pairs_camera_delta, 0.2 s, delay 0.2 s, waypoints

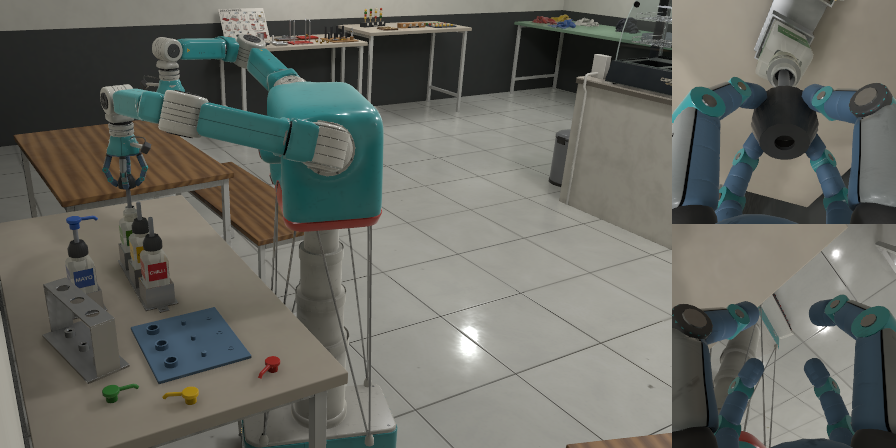R -507 -324 2082, -2 92 39, 85 -20 49, 49, tips 0 -31 123, 31 0 123, 0 31 123, -31 0 123. L -539 -109 1727, -2 92 39, 18 38 -90, 38, tips 0 26 122, 25 0 123, 0 -25 123, -26 0 123. Base. Camera 825, 2 -92 -39

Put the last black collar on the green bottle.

R: position x=-1 y=+0 z=+0 rotation rx=+0.4 ry=+0.3 rz=+0.3 grip=-1 thumb thumb_x=+0 thumb_y=+0 thumb_z=+0 index index_x=-1 index_y=+0 index_z=+0 middle middle_x=+0 middle_y=-1 middle_z=+0 ring ring_x=+1 ring_y=+0 ring_z=+0 | L: position x=+1 y=+17 z=+7 rotation rx=-0.2 ry=+0.2 rz=+0.0 grip=-15 thumb thumb_x=+0 thumb_y=-14 thumb_z=-6 index index_x=-20 index_y=+1 index_z=-9 middle middle_x=-1 middle_y=+19 middle_z=-7 ring ring_x=+19 ring_y=+1 ring_z=-7 | base forward=+0 left=+0 turn_left=+0.0
